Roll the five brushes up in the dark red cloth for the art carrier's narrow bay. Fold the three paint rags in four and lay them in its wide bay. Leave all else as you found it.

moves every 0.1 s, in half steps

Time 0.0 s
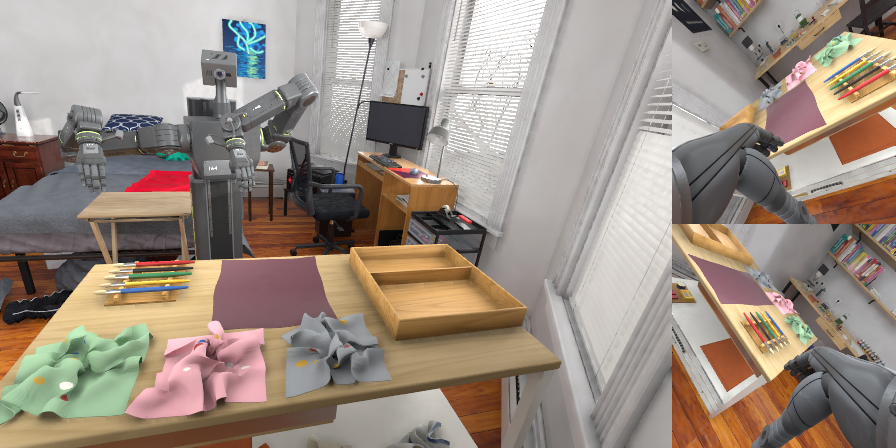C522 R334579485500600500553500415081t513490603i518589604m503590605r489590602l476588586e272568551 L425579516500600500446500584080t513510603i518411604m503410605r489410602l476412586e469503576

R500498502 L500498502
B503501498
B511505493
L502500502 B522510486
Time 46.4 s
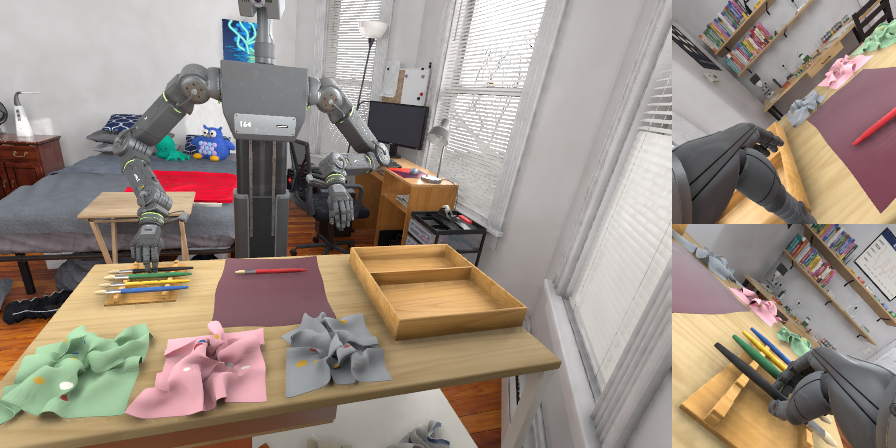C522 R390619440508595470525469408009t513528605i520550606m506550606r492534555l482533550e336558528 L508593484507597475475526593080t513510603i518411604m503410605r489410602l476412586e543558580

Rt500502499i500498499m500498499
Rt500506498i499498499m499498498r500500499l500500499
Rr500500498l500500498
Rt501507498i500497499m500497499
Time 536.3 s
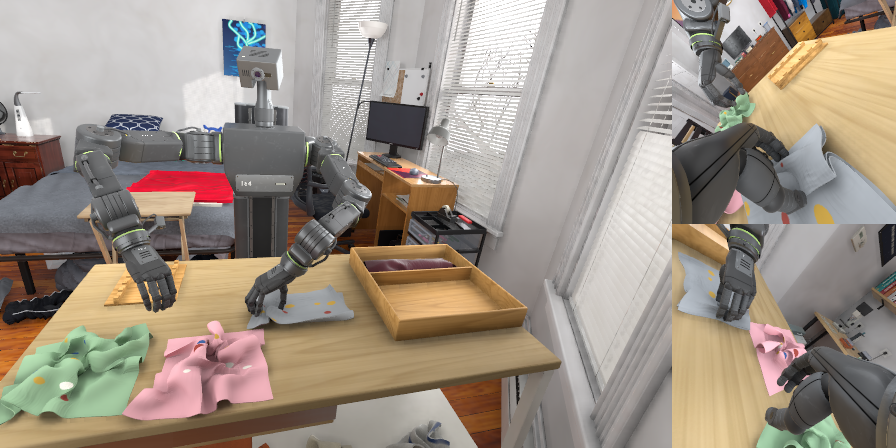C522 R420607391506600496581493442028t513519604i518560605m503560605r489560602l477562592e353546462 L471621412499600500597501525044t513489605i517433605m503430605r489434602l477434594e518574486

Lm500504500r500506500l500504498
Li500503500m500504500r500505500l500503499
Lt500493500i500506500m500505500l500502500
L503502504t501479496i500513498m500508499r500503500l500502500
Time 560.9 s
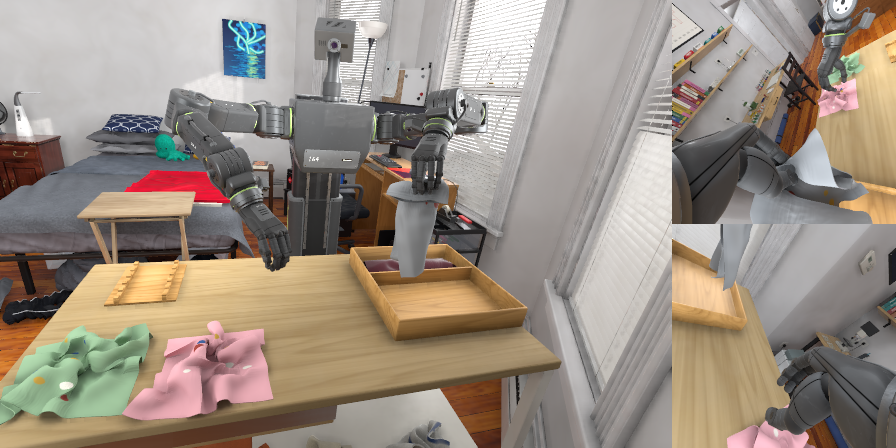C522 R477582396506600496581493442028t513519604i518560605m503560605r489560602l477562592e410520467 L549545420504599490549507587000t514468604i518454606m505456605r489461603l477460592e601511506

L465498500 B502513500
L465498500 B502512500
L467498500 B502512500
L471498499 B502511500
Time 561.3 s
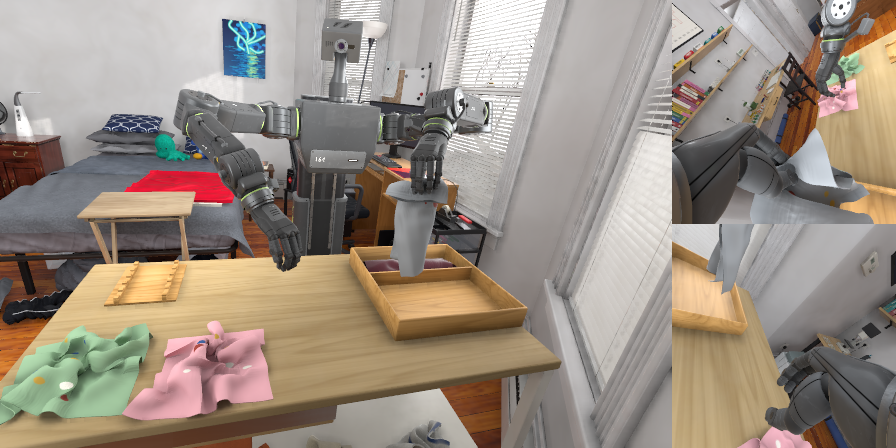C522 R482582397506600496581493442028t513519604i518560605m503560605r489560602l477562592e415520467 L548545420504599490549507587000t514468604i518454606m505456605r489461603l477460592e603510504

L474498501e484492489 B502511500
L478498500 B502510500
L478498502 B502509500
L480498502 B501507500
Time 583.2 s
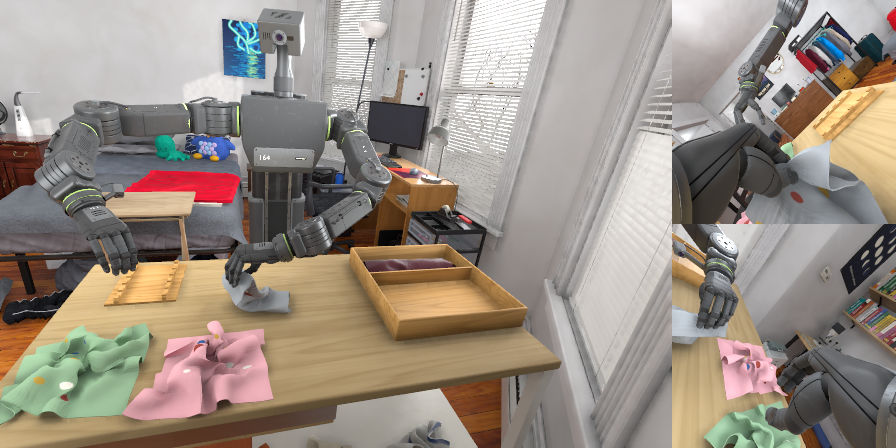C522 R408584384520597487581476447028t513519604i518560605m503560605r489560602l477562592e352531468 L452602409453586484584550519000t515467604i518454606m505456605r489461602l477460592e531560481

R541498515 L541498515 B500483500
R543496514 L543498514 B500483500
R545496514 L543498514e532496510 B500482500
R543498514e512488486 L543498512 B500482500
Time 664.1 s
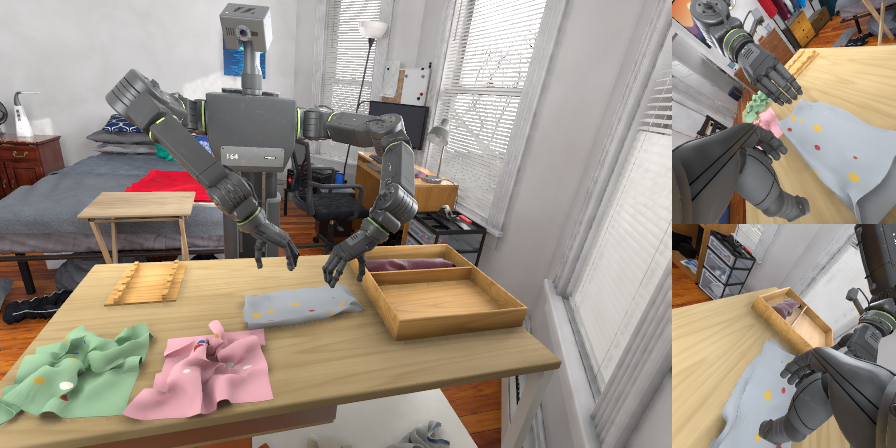C522 R473598422499600500597500526055t513505604i518573605m503573605r490574602l476575592e395513439 L514598411501600495597500526056t513495604i517427605m503426605r489426603l477424591e538526485

L496498501
hold
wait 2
R503502506e500514498 L490502502500498500500t500501500i500499500m500499500
R510508510500498500500t500498500i500502500m500502500r500502500l500502499e502522498 L480506500t500502500i500498500m500498500r500498500l500499500
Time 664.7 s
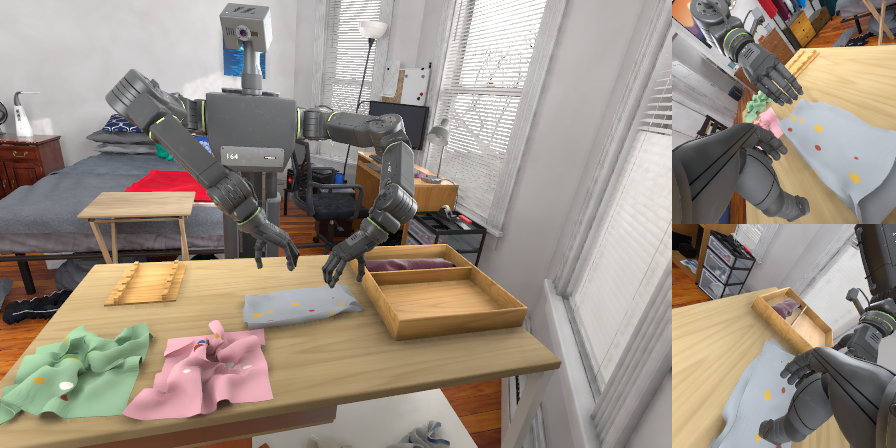C522 R473598422500600500596500526055t513505604i518573605m503573605r490574602l476575592e395514439 L513598411501600495597500526056t513495604i517427605m503426605r489426603l477424591e538526485

R521516514500494500500e513538495 L465514496502494500500
R530522519500492498500e522544496 L454522494502492500500
R537530522500490498500e530548498 L444530494504490501500
R541534525500490498500l501499500e531554500 L442534493504490501500
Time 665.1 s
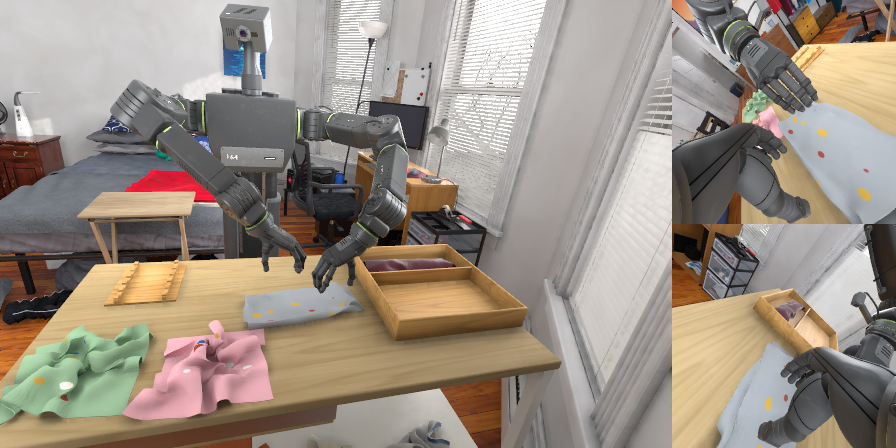C522 R477602424500600500595500530059t513504604i518575605m503575605r490575602l476577591e397519439 L507601410502600496596500530059t513497604i517425605m503425605r489424603l477424591e536527483

R539538523500492500500e531556502 L444536492502492502500
R532538520500494500500l501499501e529554503 L452536495502492502500
R525538516500494500500 L461538497
R518538511 L469536498502496502500
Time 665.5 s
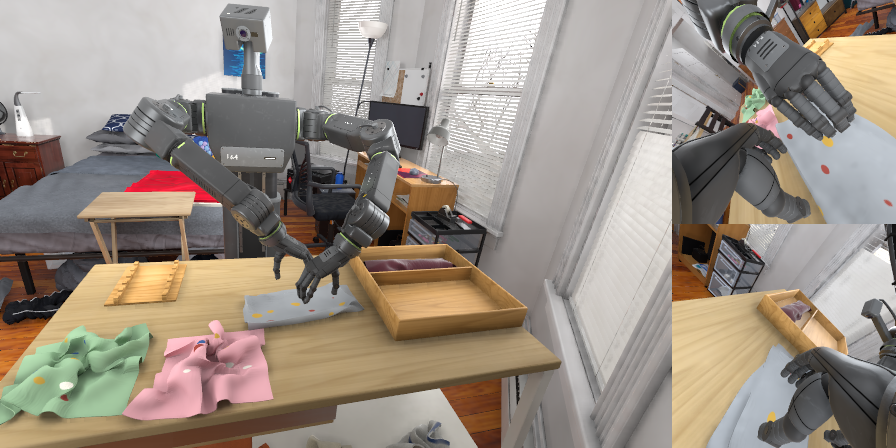C522 R483608428499600501594500534059t513503604i518575605m503575605r490576602l477576591e402527439 L499608409501600498594500534059t513497604i517425605m503425605r489424603l477424591e532530480

R516538507l499501500 L475540498
R511540506 L479540498502498500500
R507538507500498500500 L484538499502498500500
R505534505 L486532501
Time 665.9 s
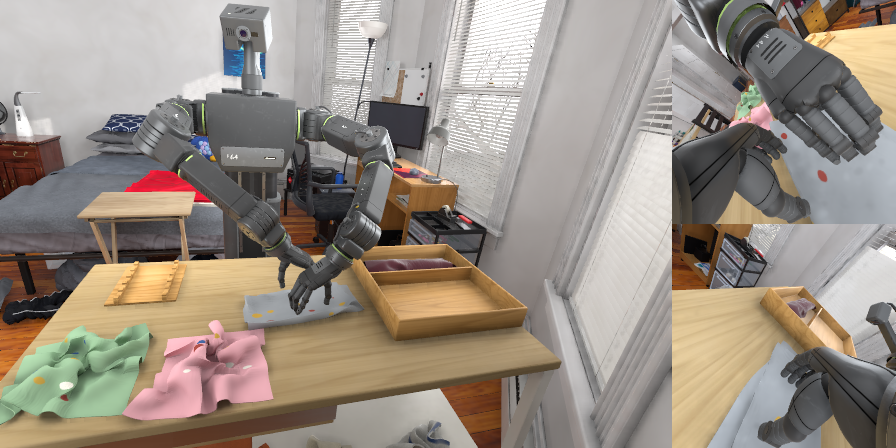C522 R486615428499600501594500535059t513503604i518575605m503575605r490576602l477577591e405533440 L496614408500600500594500535059t513497604i517425605m503425605r489424603l477424591e529535478

R503528504 L492528501
R501524504 L494522501
R498518502 L498518502
R498512502 L498514502
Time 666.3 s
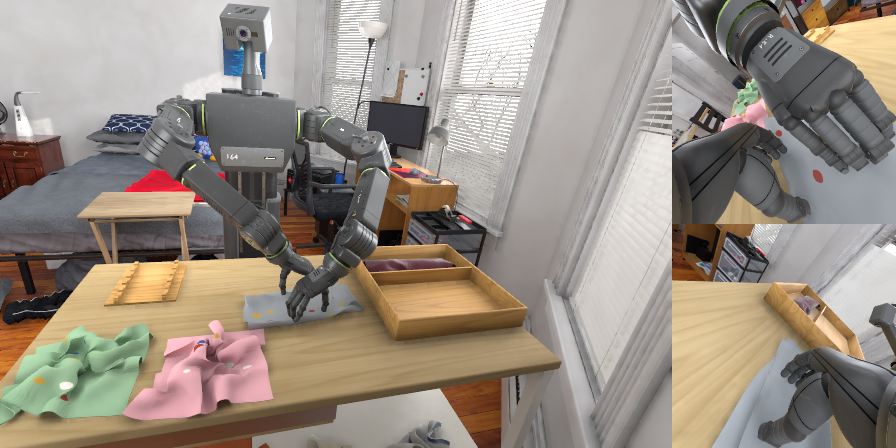C522 R486619429499600501593500536059t513503604i518575605m503575605r490576602l476577591e407537441 L495619408500600500594500535059t513497604i517425605m503425605r489424603l477424591e527538477

hold
R498502502
hold
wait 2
R498500502 L498500502
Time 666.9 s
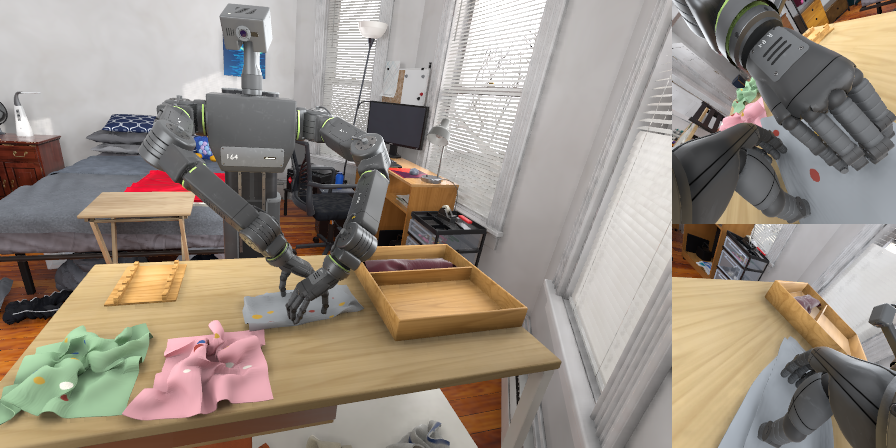C522 R486620429499600501593500536059t513503604i518575605m503575605r490576602l476577591e407538441 L495620408500600500594500535059t513497604i517425605m503425605r489424603l477424591e527539477

R498504502 L498502502
R498508502 L498504502
R498510502 L498504502
R496508503
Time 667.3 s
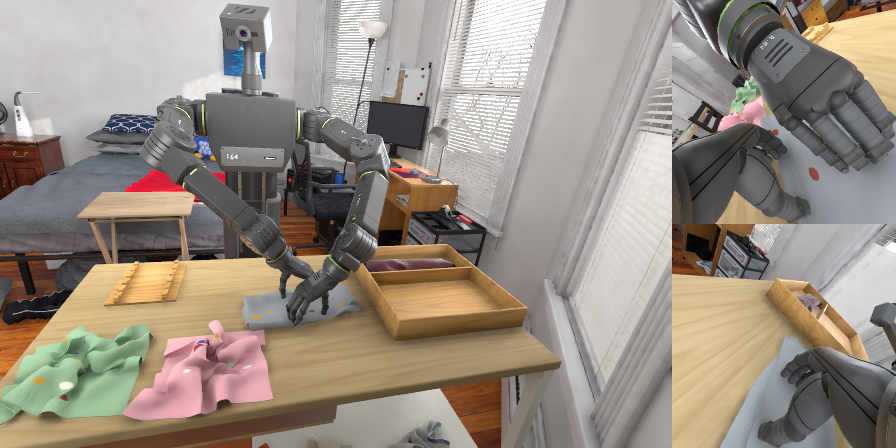C522 R486622429499600501593500536059t513503604i518575605m503575605r490576602l476577591e407539442 L495621408500600500594500535059t513497604i517425605m503425605r489424603l477424591e527540477

R496506503 L498502502
R496506503m500501500 L498504502
L498504502
R498504502 L498504502
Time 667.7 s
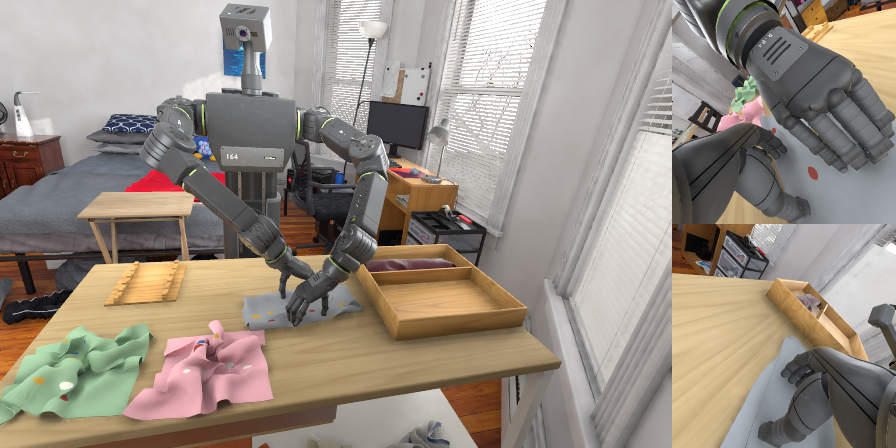C522 R486622429500600501593500536059t512503604i518575605m503575605r490576602l476577591e407539442 L495622408500600500594500535059t513497604i517425605m503424605r489424603l477424591e526540477

Ri500501500m501501501
R498504502498500500500t500499501
hold
Li500499500
hold
Lm500500501
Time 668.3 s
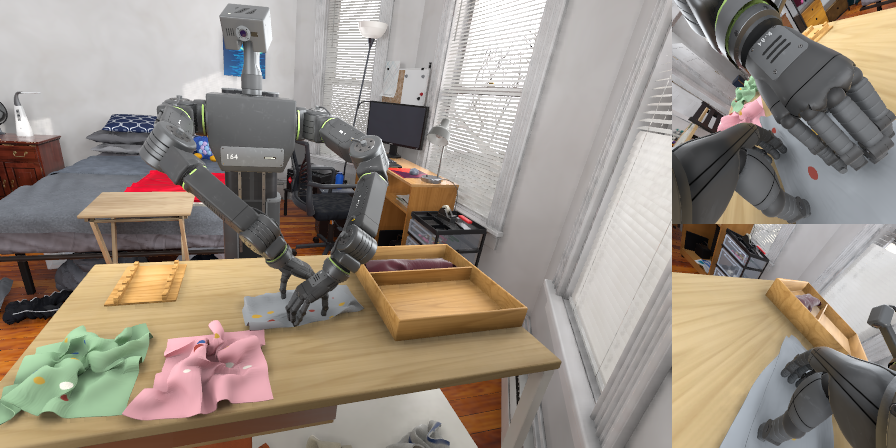C522 R486622429500600500593500536059t513503605i518576605m503575605r490576602l476577591e407539442 L495622408500600500593500535060t513497604i517425605m503424605r489424603l477424591e526541477

Rt500501500i500498500m500499500r500496500l500496501
Rt500508500i500494500m500497500r500494500l500494501 Lt500497500i500503500m500503500r500502500l500503500
R496504501t501523498i500487500m500493500 Lt500491500i500509500m500508500r500507500l500508500
Rt503539492i499479498m500488499r500497500l500497500 L498504502t500488500i500513500m500512500r500511500l499511500
Rt504541487i499476496m500486498r500495500l500496500 Lt500488500i500513500m500512500r500511500
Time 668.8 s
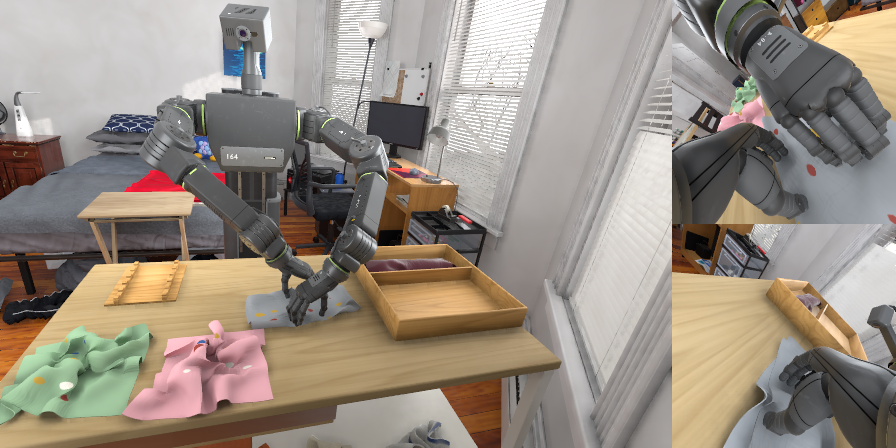C522 R486622429500600500593500536031t513522604i517564605m503568605r490570602l477571592e407539442 L495622408500600500593500535047t513491604i517432605m503431605r489430603l477433592e526541477

R498502502t504533484i500475493m500482496r500490500l500491500 Lt500489500i500512500m500512500r500512500l499509499
R498502502t503519489i500479494m500484497r500486500l500486500 Lt500490500i500505500m500505500r500506500l500505500
Rt502511495m500488498r500486500l500486500 L500504502t500492500i500505500m500505500r500506500l500505500
R498504502t501506498i499484495r500489500l500490500 Lt500495500i500504500m500504500
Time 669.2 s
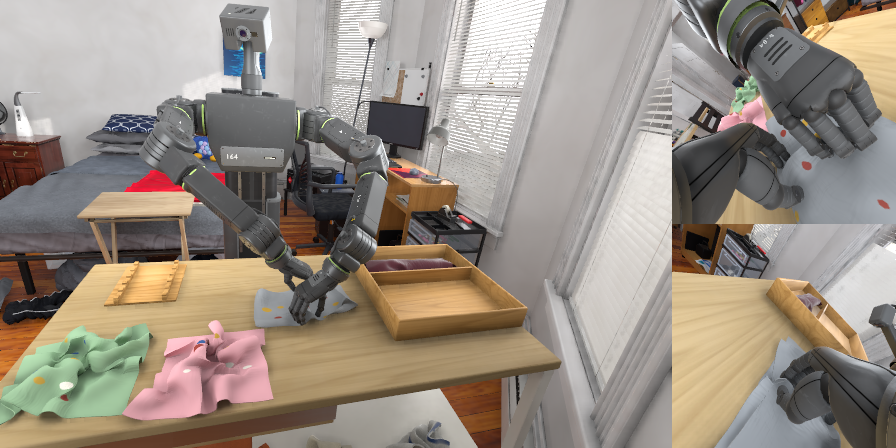C522 R486622429500600500593500536000t515544596i518553604m503553603r490556603l476557592e407539442 L495621408500600500593500536030t512483605i517440605m503440605r489441603l477441592e526540477

Rt500502500i499487496m501493499r500492500l500493500 L500502502t500498499i500501500m500501500r500504500l500502500
Rt500497503i500490498m501495500l500495500 Lt501482495i500509498m500505498r500505500l500504500
Rt499493504i500493498m500497500r500496499 L498504502t503469488i500516495m500508497
Rt499491505i500494499l500497500 Lt504467486i499518494m500509497
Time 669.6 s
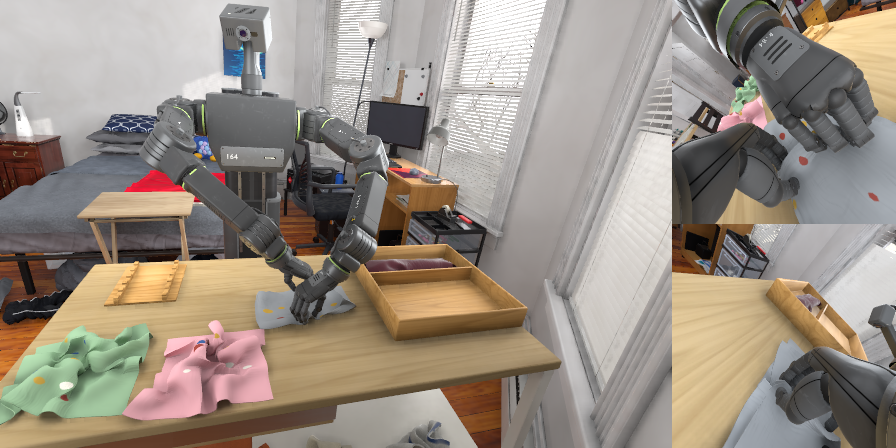C522 R486622429500600500593500536000t515541598i518551605m504551605r490549603l476550592e407539442 L495622408500600500594500535009t513468601i518448604m503445604r489447603l477445592e526541477

Rt498491505i500496499m500498500r500497499 Lt502481492i499511497r500502499l500502500
R496504501t499490504 Lt500493498i500506499m500503500r500503500l500503500
Rt499490504i500498499r500497500l501499500 L500502500t500498500i500505499r500503500l500504500
Ri500498500 Lt500501502i500504500m501502501r500504500l500504500
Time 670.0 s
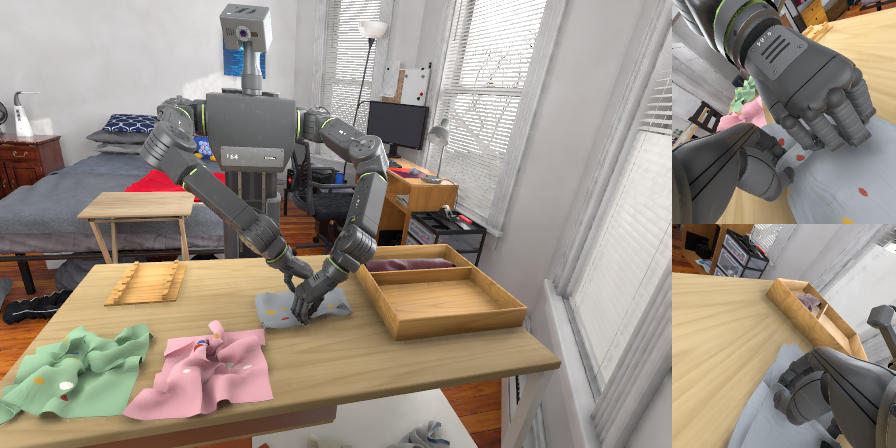C522 R486622429500600500593500536001t514536601i518550605m503550605r490547602l477548592e407539442 L495622408500600500594500535001t514462600i517450604m503448604r489449603l477448592e526541477

Rt499492503i500499500l500499500 Lt499503502i500502500
Rt500492503 Lt499504502r500503500l500502500
Lt499504501i500501500r500503500l500502500
Ri500501500 Lt499504501
Lt499504501i500499501
Rt500494502 Lm500499501
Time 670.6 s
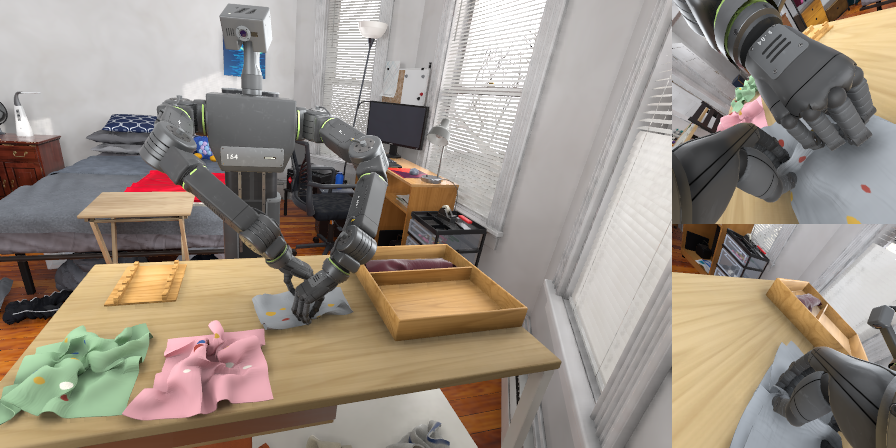C522 R486622429500600500593500536004t513533602i518549605m504549605r489546603l477547592e407539442 L495622408500600500594500535005t513469603i517451604m504450604r489454603l477452592e526541477

Lt500503501
Rt500494502
hold
hold
Lt499502501l500501500
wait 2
Ri500501501 L498500500t500501500
L498500502t501490497i500505499m500503499
Rl500499500 Lt502477489i499512495m500507497r500501500
Rr500498499 L498502502t505466480i499519491m500510495
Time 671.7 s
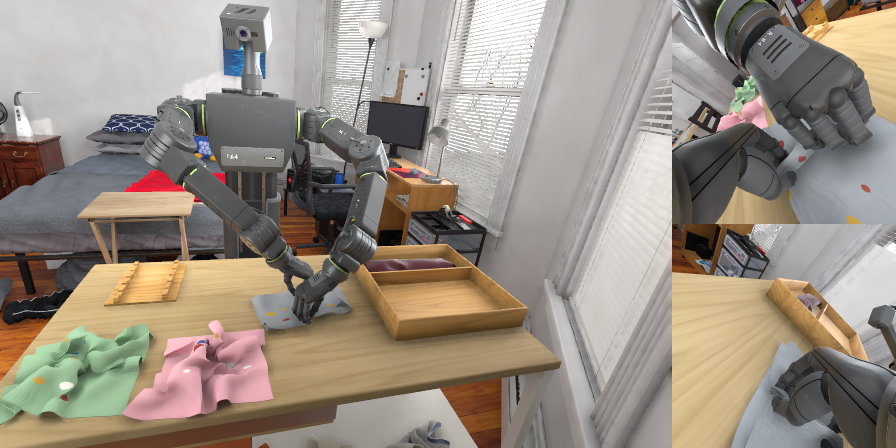C522 R486622429500600500593500536004t513532603i518548605m504549605r489546603l477547592e407539442 L495622408500600500594500535001t513466603i517452604m504452604r489454603l477453592e526541477

Lt505468480i499519491m500510496l500501500
Lr500501500
Ri500501500 L498500502t505468479i499521490m501511495r500502499l500502500
L498500502r500503499
Lt505468479i499522490l500502500
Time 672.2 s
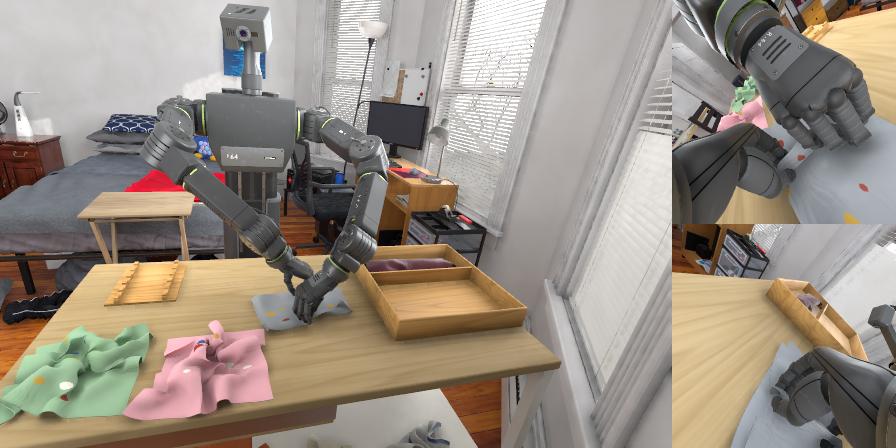C522 R486622429500600500593500536004t513532603i518548605m504549605r489545602l477546592e407539442 L495622408500600500593500535000t514464602i518451605m505452605r489456602l477455592e526541477

Rr500499500
Lm499512495
Lt505467478i499522489
Li499523489r501501500l500501500
Lm501512494r501502500
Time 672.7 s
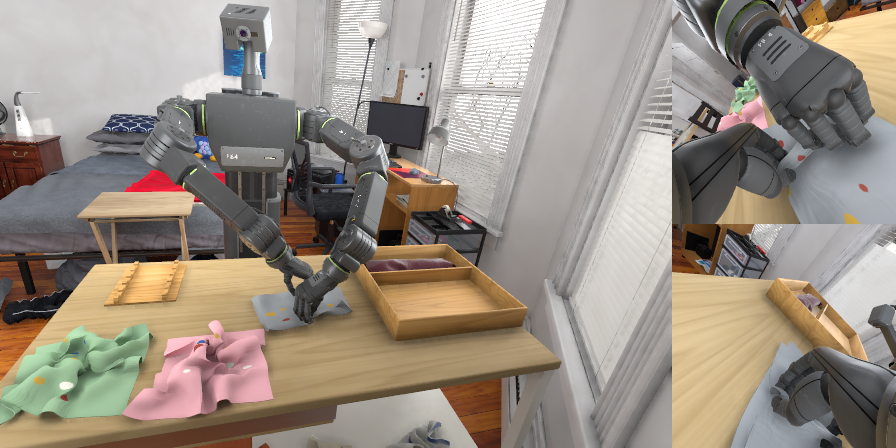C522 R486622429500600500593500536004t513532603i518548605m504549605r489545603l477546592e407539442 L495622408500600500593500535000t514465603i518452605m503453605r489457602l477456592e526540477

Lt505466478
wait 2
L498500502l500501500
L498496502i498524488m499513494
L498492502
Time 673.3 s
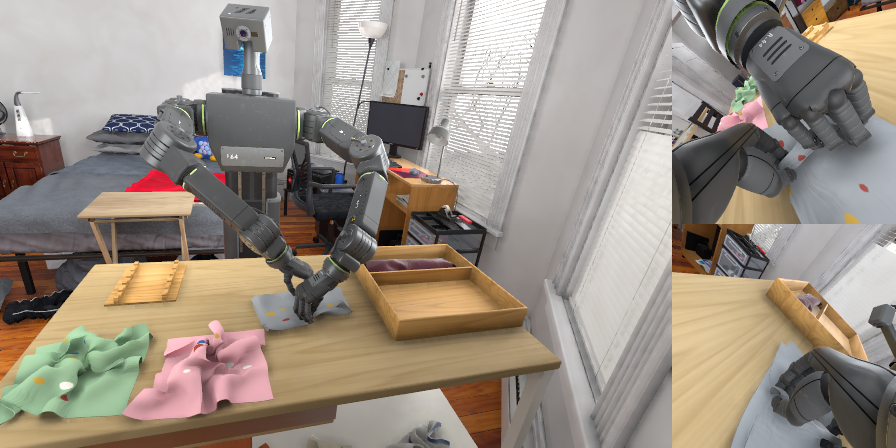C522 R486622429500600500593500536004t513532603i518548605m504549605r489545603l477546592e407539442 L495621408500600500593500535000t514465603i518452605m503453605r490458602l477457592e526540477

L498486500r500502500
L498480500t505465477i498525488l500501500
L498478500
L498478502r500501500
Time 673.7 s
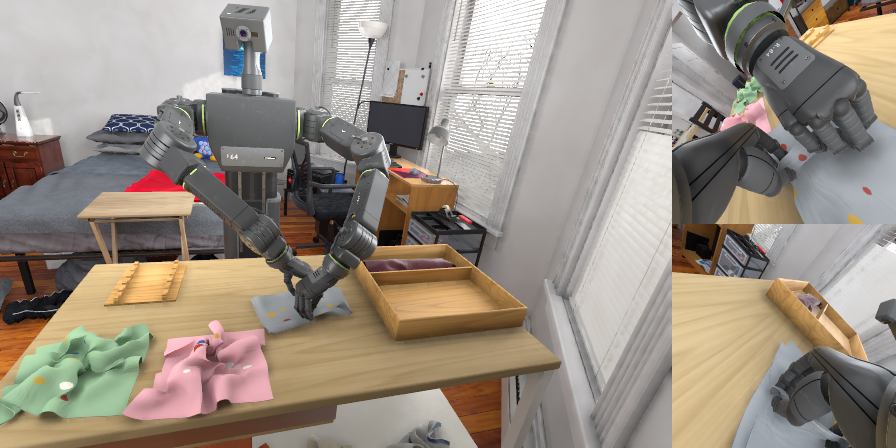C522 R486622429500600500593500536004t513532603i518548605m504549605r489545603l477546592e407539442 L495619408500600500594500535000t514464603i518451606m500455605r490460602l477458592e527538477

L498480502
L498484502i498526487m504512494
L498488500
L498492500
